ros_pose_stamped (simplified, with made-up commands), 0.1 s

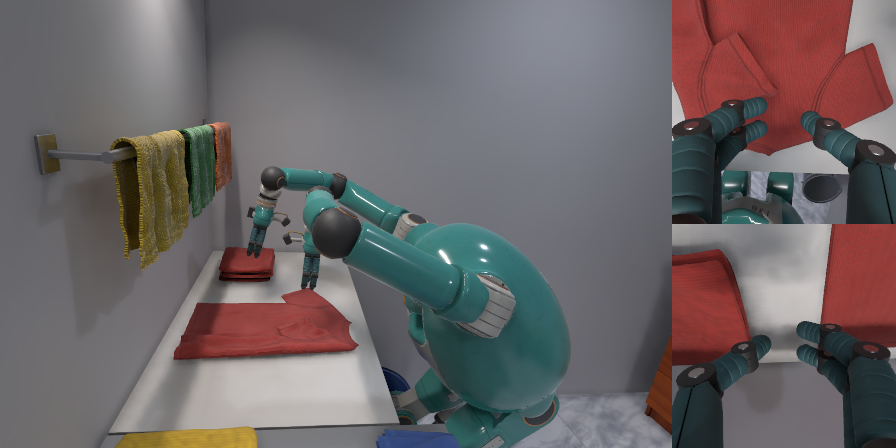R 595 -239 930, 24 0 -97, -1 100 -1, 22, tips 0 -20 145, 12 19 147, -12 19 146. L 431 -87 902, 9 0 -100, 0 -100 0, 29, tips 0 23 145, 12 -23 146, -12 -22 146. Base. Camera 474 854 1356, -11 -95 -29, -99 10 6
right_pose: {position: {x: 0.5950, y: -0.2391, z: 0.9296}, orientation: {x: -0.007, y: 0.993, z: -0.002, w: 0.120}}
right_gripper: {position: 0.0219}
right_thumb: {thumb_x: 0.0000, thumb_y: -0.0201, thumb_z: 0.1452}
right_index: {index_x: 0.0115, index_y: 0.0190, index_z: 0.1466}
right_middle: {middle_x: -0.0115, middle_y: 0.0187, middle_z: 0.1464}
left_pose: {position: {x: 0.4306, y: -0.0871, z: 0.9021}, orientation: {x: -0.999, y: 0.000, z: -0.045, w: 0.001}}
left_gripper: {position: 0.0288}
left_thumb: {thumb_x: 0.0000, thumb_y: 0.0235, thumb_z: 0.1452}
left_index: {index_x: 0.0115, index_y: -0.0225, index_z: 0.1464}
left_middle: {middle_x: -0.0115, middle_y: -0.0224, middle_z: 0.1463}
base: {forward: 0.0000, left: 0.0000, turn_left: 0.000}

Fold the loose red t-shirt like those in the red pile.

right_pose: {position: {x: 0.5955, y: -0.2386, z: 0.9292}, orientation: {x: -0.007, y: 0.993, z: -0.003, w: 0.119}}
right_gripper: {position: 0.0223}
right_thumb: {thumb_x: 0.0000, thumb_y: -0.0204, thumb_z: 0.1453}
right_index: {index_x: 0.0115, index_y: 0.0198, index_z: 0.1463}
right_middle: {middle_x: -0.0115, middle_y: 0.0196, middle_z: 0.1461}
left_pose: {position: {x: 0.4313, y: -0.0867, z: 0.9018}, orientation: {x: -0.999, y: 0.000, z: -0.044, w: 0.001}}
left_gripper: {position: 0.0292}
left_thumb: {thumb_x: 0.0000, thumb_y: 0.0234, thumb_z: 0.1452}
left_index: {index_x: 0.0115, index_y: -0.0224, index_z: 0.1464}
left_middle: {middle_x: -0.0115, middle_y: -0.0223, middle_z: 0.1463}
base: {forward: 0.0000, left: -0.0075, turn_left: 0.000}
